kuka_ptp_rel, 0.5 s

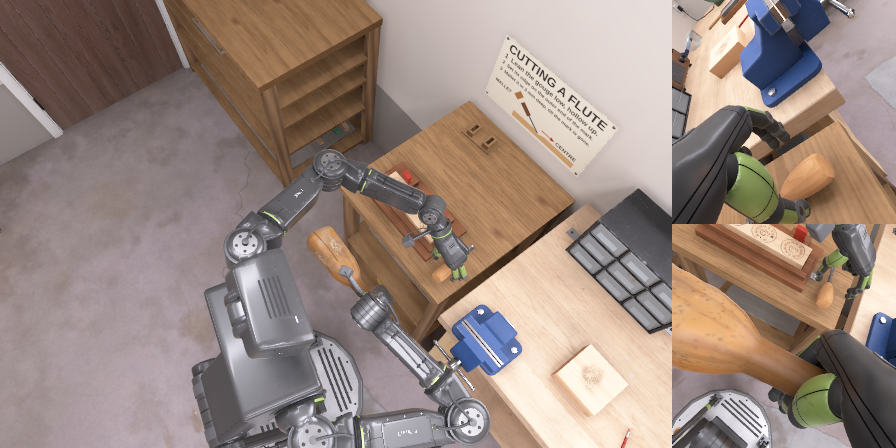R joints 83 17 -77 132 72 -93 103, 271 47 1036, -38 16 -91, 91 26 -33, 0, tips 13 49 119, 20 42 122, 6 35 118, -11 44 118, -27 46 108. L joints 80 34 -92 78 104 -48 -38, 555 82 927, 4 -1 -100, -28 96 -2, 66, tips 14 -7 124, 24 -87 125, 6 -88 125, -10 -41 66, -22 -39 60. Torso joints 459. Base. Camera 107 -254 2278, 14 39 -91, 93 -37 -2

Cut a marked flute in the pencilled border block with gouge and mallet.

L: PTP_REL {A1 0.29, A2 -0.19, A3 0.75, A4 -0.52, A5 0.89, A6 -1.47, A7 -1.48}
L: GRIP(77.7)
L: SET_thumb({thumb_x 0.7, thumb_y 7.1, thumb_z 0.1})
L: SET_index({index_x -1.6, index_y -8.7, index_z 1.1})
L: SET_middle({middle_x -1.1, middle_y -4.8, middle_z -0.1})
L: SET_ring({ring_x 0.0, ring_y 2.8, ring_z 12.6})
L: SET_little({little_x 0.9, little_y 1.0, little_z 3.9})
